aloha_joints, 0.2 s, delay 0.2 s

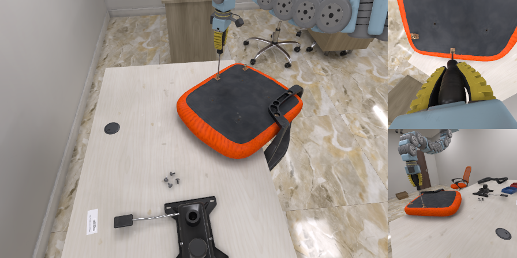R joints 7 22 -10 8 -8 -33 -27, 792 92 258, 0 0 -100, -61 79 0, 18. Torso joints 423. Base. Camera -20 592 854, 57 -25 -78, -43 -90 -2
[0.114, 0.392, -0.175, 0.135, -0.134, -0.580, -0.467, 0.19, 0.423, 0.000, 0.000, 0.000]

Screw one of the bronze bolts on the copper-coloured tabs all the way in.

[0.294, 0.453, -0.289, 0.033, -0.118, -0.506, -1.271, 0.05, 0.421, 0.000, 0.000, 0.000]
